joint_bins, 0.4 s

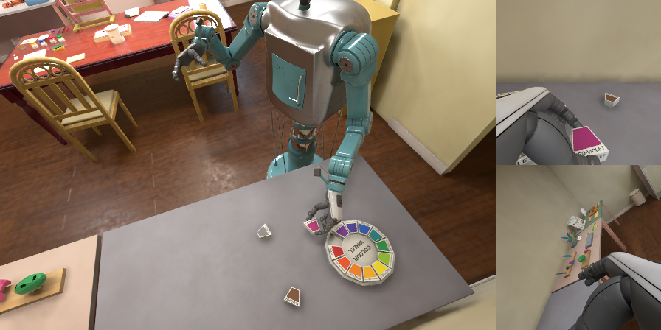R joints 21 37 4 139 56 -65 100, 465 -175 407, 32 94 -14, 92 -34 -19, 96, tips 15 -12 123, 21 106 124, 4 106 125. L joints -10 7 28 115 3 -46 73, 425 470 74, 72 -17 -68, -24 -97 0, 25, tips 15 -18 124, 15 -73 125, 6 -43 67. Torso joints 333. Base. Camera 733 652 867, -29 -54 -79, -80 59 -11

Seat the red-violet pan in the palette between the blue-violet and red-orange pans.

128 128 128 128 128 128 128 255 128 128 128 128 128 128 128 128 128 138 113 129 134 64 105 182 27 128 128 128 128 128 128 128 128 126 128 128 128 128
